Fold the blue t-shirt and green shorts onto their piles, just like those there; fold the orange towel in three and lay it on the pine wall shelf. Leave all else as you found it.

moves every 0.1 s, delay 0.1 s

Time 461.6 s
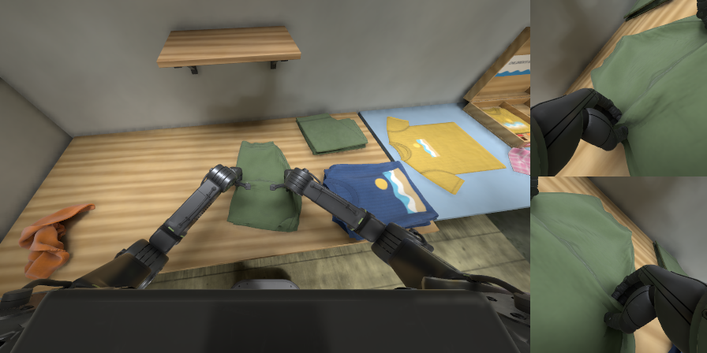C556 R522660347500600500501500600013t513523603i518549604m503550604r489547602l477549592e580614274 L472660350500600500489500401004t514466601i517450603m504450604r490451602l477449592e424620265 E500555

Rt502517494i499489497m500493499r500497500l500496500 Lt501484493i500511497m500506499l500502500
Rt502517494i500488496m500493498r500496500l500496500 Lt501483492m500506498r500502500
Ri500487496m500492498r500496500l500496499 Li500511496m500507498r500502499l500502500
Rt502519493i499487496m500492498r500495500l500496499 Lt502482492i500512496r500503499l500502500
Rt502520492i499486495m501492498
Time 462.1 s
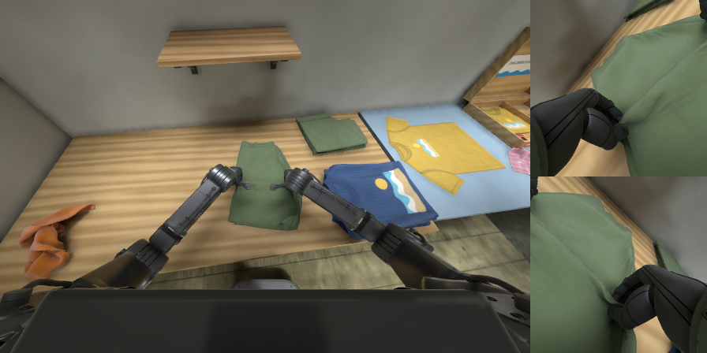C556 R522660347500600500501500600005t514529602i518546604m503546604r489544603l476545592e580614274 L472660350500600501489501401003t514466602i518451604m504451604r489452603l477452592e425620265 E500555

Rt502521491i499486494m501492497r501495499l501497500
Rt502522491i499485494m501491497 Lt501481491i499512495m500507497r500502500l500501500
Rt501523491 Lt501480491
Rl500499500 Lr500502500
Rt502524490i502485494m501491496
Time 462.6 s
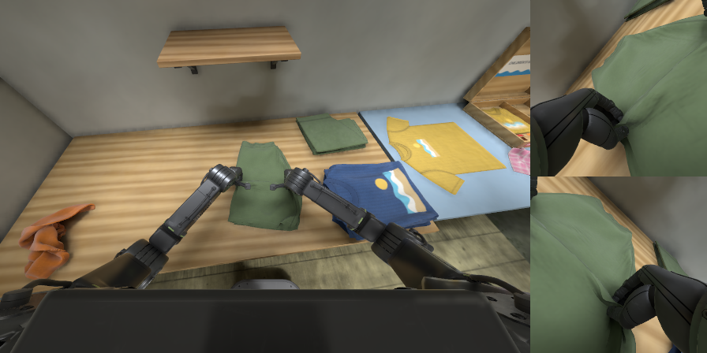C556 R522660347500600500501500600003t514528603i514543605m503543605r489540603l477541592e580614274 L472660350500600501489501401003t514466602i518451605m504451604r489454603l476454592e425620265 E500555

hold
hold
Rt501525490m499491496 Li499513495r501502499
Ri497485493
hold
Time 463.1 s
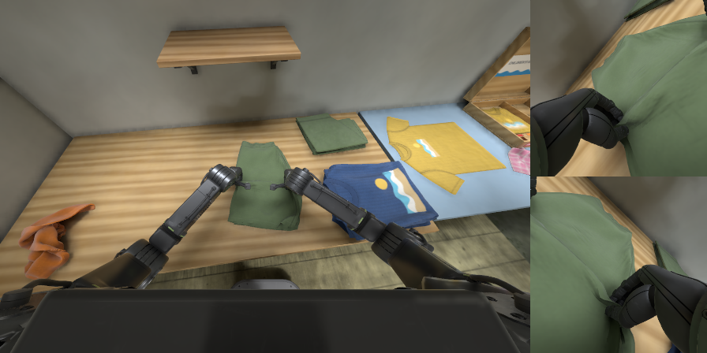C556 R522660347500600500501500600003t516527604i519543605m505542605r489540603l477540592e580614274 L471660350500600500489500401002t514466602i518451605m504451604r489454603l477454592e424620265 E500555

Rt500527489i497484493m501491496 Ll500501500
hold
hold
Rt501528488i498483492m503490496
hold
Rt501529488
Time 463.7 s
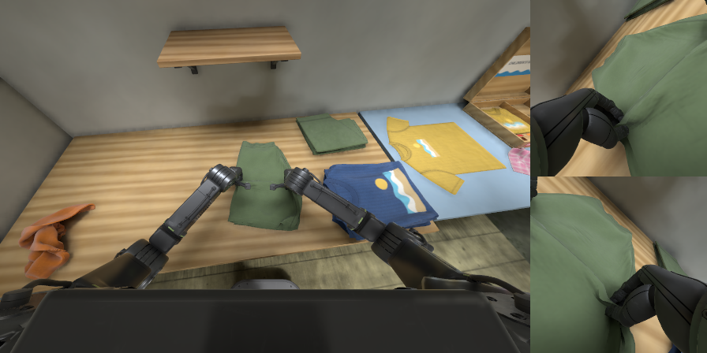C556 R522659347500600500501500600002t515527604i517542605m502540606r490539602l477540592e580614274 L472660350500600501489501401002t515466602i519451605m504451604r490454603l476455592e425620265 E500555

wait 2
R501501498501501500500t501530487i498483492 L500499499501499500500
R501495498502501500500 L500493499502499500500
R501489498504501500500 L500487499503499500500i498513495m500508498
R501483498505500500500 L500481499504500500500
R501478498506500500500e507496501 L500477498505500500500m500508497r500502500
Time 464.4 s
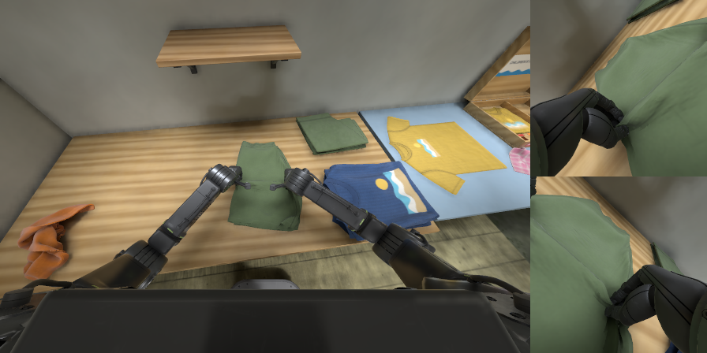C556 R522657346500600503502497600001t515527605i518541605m502540606r490539602l477540592e580614272 L472657349500600503490503401002t514466603i518451605m503452605r490455602l476455592e424620264 E500555

R500475497506500500500e507495502 L499475498506500499500t502479490i499514494r500502500l500501500
R500474498506501500500 L500475498507499499500
R500474498506501500500 L500475498506499499500m501508497
R500475498506501500500 L500475498506499499500
R500475498506501500500 L500474498506500500500r500502499
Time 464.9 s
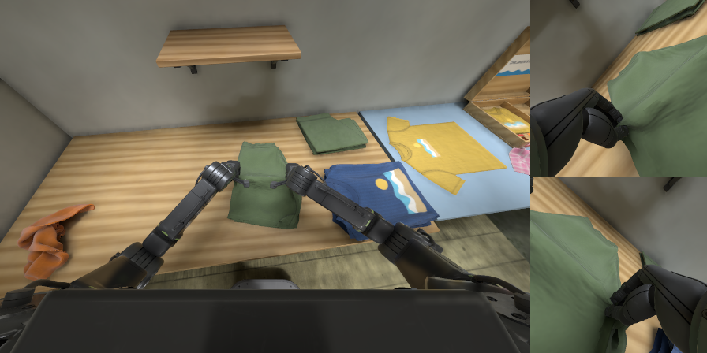C556 R522647346500599511503489599001t515527605i519541605m502540606r490538602l477540592e583612272 L472647349501599511491511401002t514466603i516451605m503452605r490456603l476456592e422620263 E500555

R500476498506500500500 L500476498506500500500
R500478498505500500500 L500477498506500500500
R500480499505500500500 L499480499505499499500r500501500
R500483499504501499500 L500483499504499499500
R500488499 L500489499
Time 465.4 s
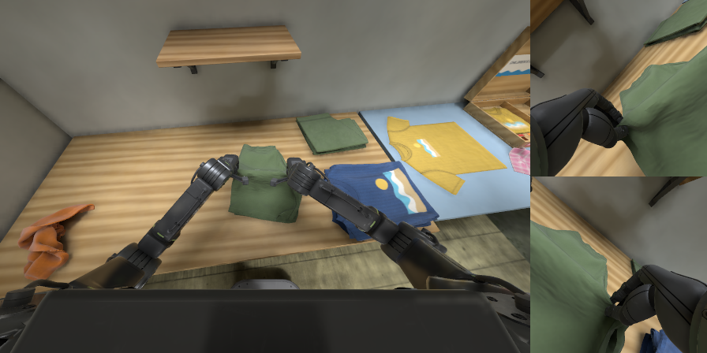C556 R522638346500598519503481598001t515527605i519541605m502540606r490538602l477540592e585611273 L471638349502598519492519402002t514466603i516451605m503453605r489457602l476456592e421620262 E500555

hold
hold
hold
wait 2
R500493499503499500500 L500493499503500500500e496498501
R500487500506499500500 L500487499506500500500
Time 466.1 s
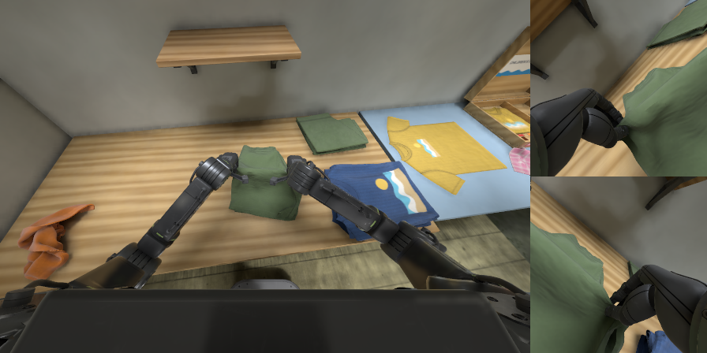C556 R522636346501598521504479598001t515527605i519541605m502540606r490538602l477540592e585611273 L472636349502598520492521402002t514466603i516451605m503453606r489457603l476456592e421620262 E500555

R501480501508499500500 L501480500509500500500
R501477502510499500500 L501476500510500499500
R502473502511499500500e507495502 L501473501511500499500
R502471502513499500500e507494502 L501470501512499499500
R502468502514499500500e507494502 L501468501514499499500
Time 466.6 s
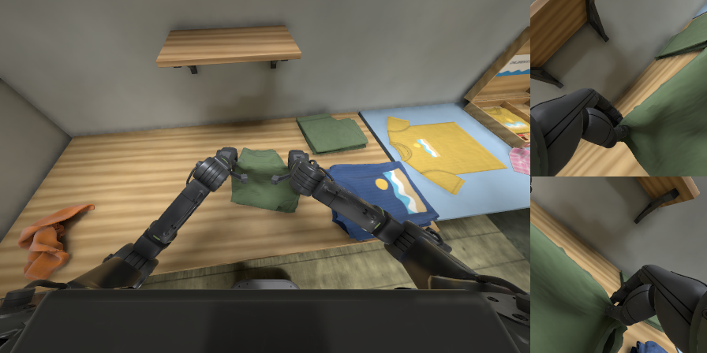C556 R523627347501594533502467594001t515527605i519541605m502540606r490538602l477540592e586610273 L472627350503594533492533406001t514466603i516451605m503453606r489457603l476456592e419619262 E500555

R501467502515499500500e506495501 L502466501515499499500
R501465503515499500500 L502465501516500499500t502479490
R501464503516499500500 L502463501516500499500
R502462504516499500500 L501462501516499499500
R502462504515499500500 L501461501515499498500t502479490l500501500
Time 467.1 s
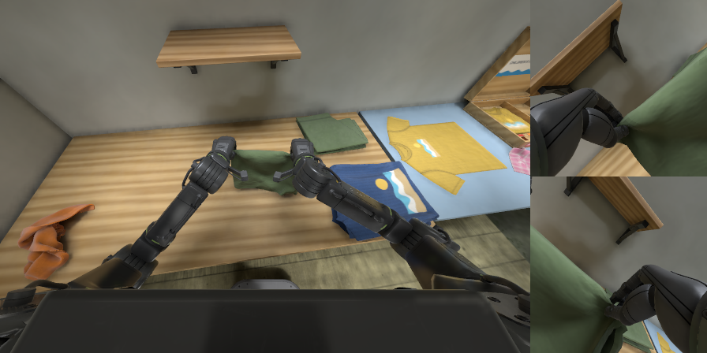C556 R523613349500585552501448585001t515527605i519541605m502540606r490538602l477540592e589608274 L473613351503585552494552415001t514466603i516451605m503452606r489457603l476456592e419620261 E500555

R502461504514498500500e499500501 L502461502513499499500
R502462504512498500500e497501501 L502462502512499499500i501515494
R502463503511499500500 L502463502512499499500
R502464504511499500500 L501464501511499499500t502479490m501509496
R502465503511499500500 L501466501511499499500r500502499e504495512
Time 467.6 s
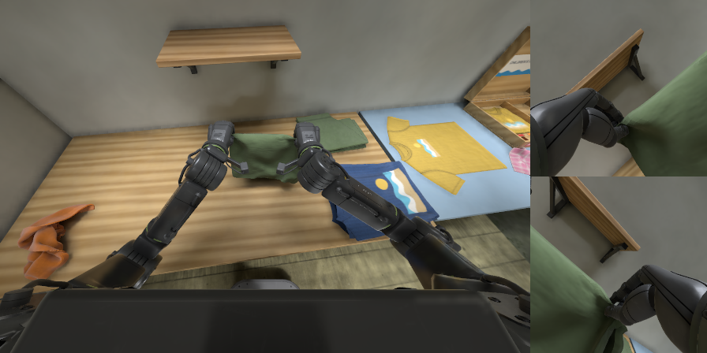C556 R524597352499574567499433574001t515527605i519541605m502540606r490538602l477540592e589608274 L473597353504574567496567426001t514465603i516451605m503452606r489457603l476457592e421619264 E500555

R502467503510499500500 L501467501510499499500
R501470503509499500500 L502471502509499500500
R501473503508499500500 L501472501508499500500
R501476502507499500500 L501476501507499500500
R501480501506499500500 L501479500506499499500
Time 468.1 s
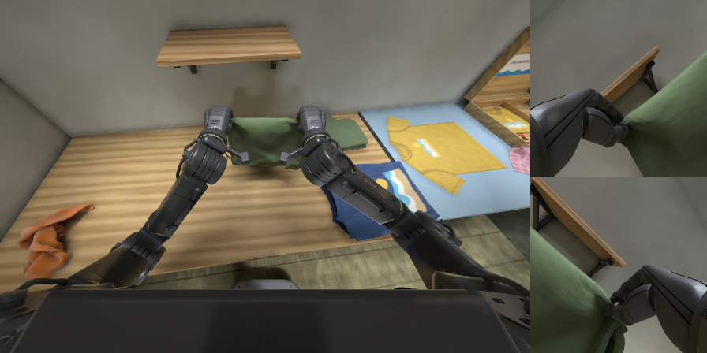C556 R525584354498565576498424565001t515527605i519541605m502540606r490538602l477540592e589605277 L474584354503565576497576435001t514465603i517451605m504452606r489459602l476457592e423618268 E500555

R501486500 L501486500
R500492499503500500500
R500497499 L500497499501500500500
hold
hold
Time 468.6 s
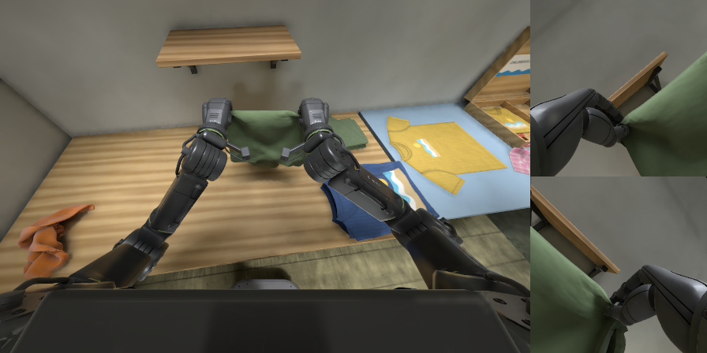C556 R525579355497561579498421561001t515527605i519541605m502540606r490538602l477540592e589604278 L474579355503562579498579438001t514465603i517451605m504452606r489459602l476457592e424617270 E500555

hold
hold
hold
hold
hold
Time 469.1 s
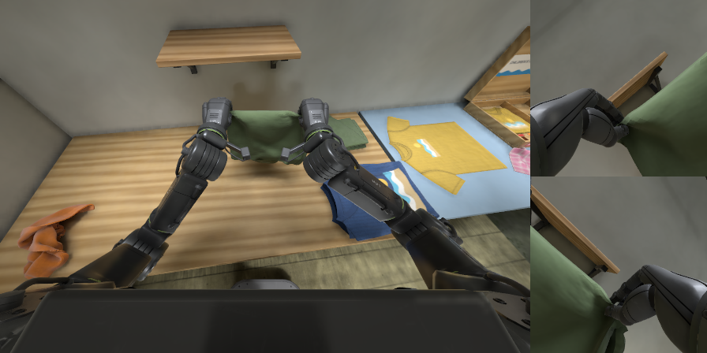C556 R525579355497561579498421561001t515527605i519541605m502540606r490538602l477540592e589604278 L474579355503562579498579438001t514465603i517451605m504452606r489459602l476457592e424617270 E500555

hold
hold
hold
hold
hold
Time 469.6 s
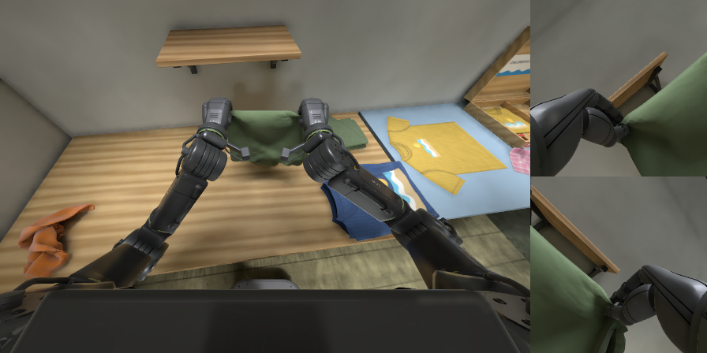C556 R525579355497561579498421561001t515527605i519541605m502540606r490538602l477540592e589604278 L474579355503562579498579438001t514465603i517451605m504452606r489459602l476457592e424617270 E500555

hold
hold
hold
hold
hold
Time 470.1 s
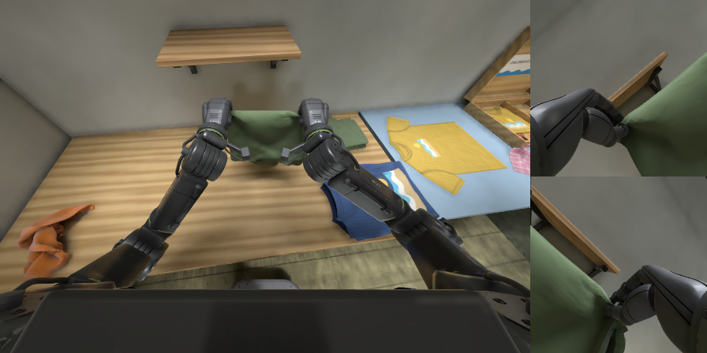C556 R525579355497561579498421561001t515527605i519541605m502540606r490538602l477540592e589604278 L474579355503562579498579438001t514465603i517451605m504452606r489459602l476457592e424617270 E500555

hold
hold
hold
hold
hold
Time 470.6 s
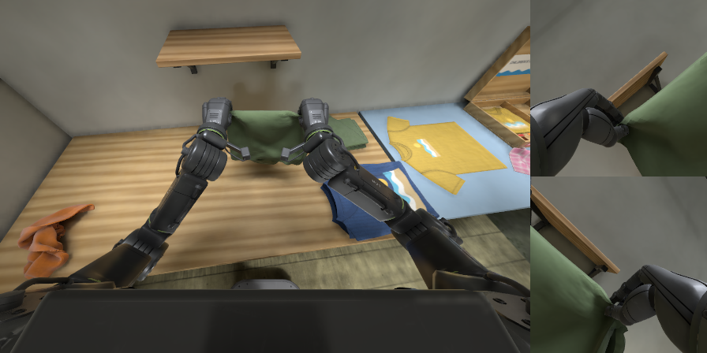C556 R525579355497561579498421561001t515527605i519541605m502540606r490538602l477540592e589604278 L474579355503562579498579438001t514465603i517451605m504452606r489459602l476457592e424617270 E500555

hold
hold
hold
hold
hold
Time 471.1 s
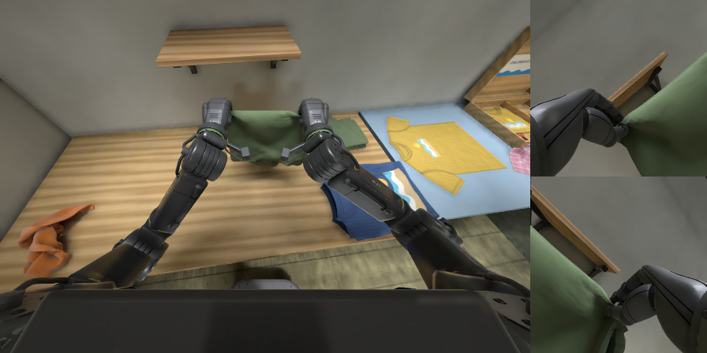C556 R525579355497561579498421561001t515527605i519541605m502540606r490538602l477540592e589604278 L474579355503562579498579438001t514465603i517451605m504452606r489459602l476457592e424617270 E500555

hold
hold
hold
hold
hold
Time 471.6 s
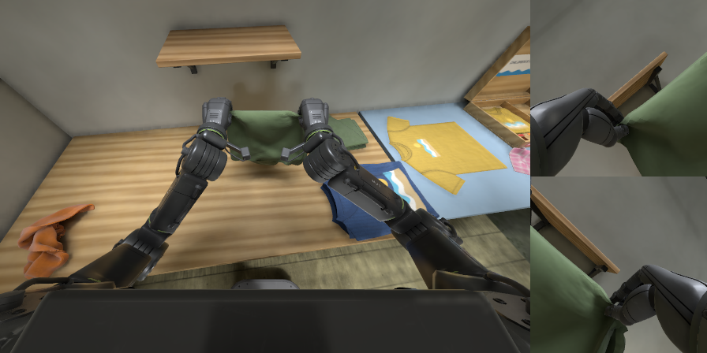C556 R525579355497561579498421561001t515527605i519541605m502540606r490538602l477540592e589604278 L474579355503562579498579438001t514465603i517451605m504452606r489459602l476457592e424617270 E500555

hold
hold
hold
hold
hold
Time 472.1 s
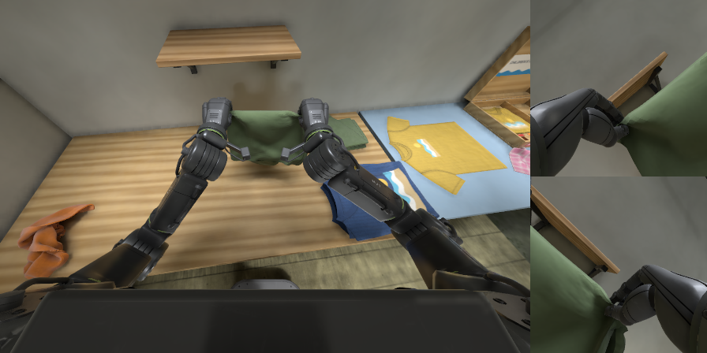C556 R525579355497561579498421561001t515527605i519541605m502540606r490538602l477540592e589604278 L474579355503562579498579438001t514465603i517451605m504452606r489459602l476457592e424617270 E500555

hold
hold
hold
hold
hold
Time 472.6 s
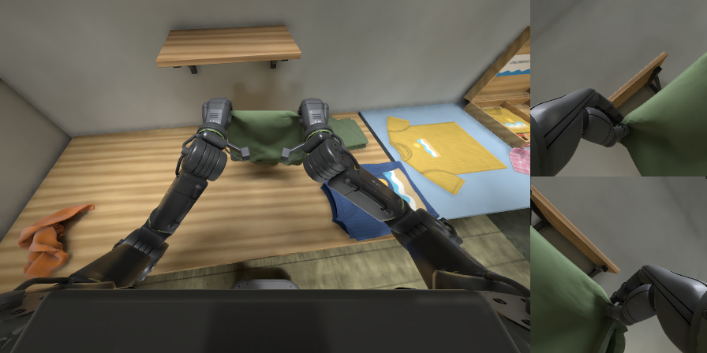C556 R525579355497561579498421561001t515527605i519541605m502540606r490538602l477540592e589604278 L474579355503562579498579438001t514465603i517451605m504452606r489459602l476457592e424617270 E500555

hold
hold
hold
hold
B501496501
B504488502
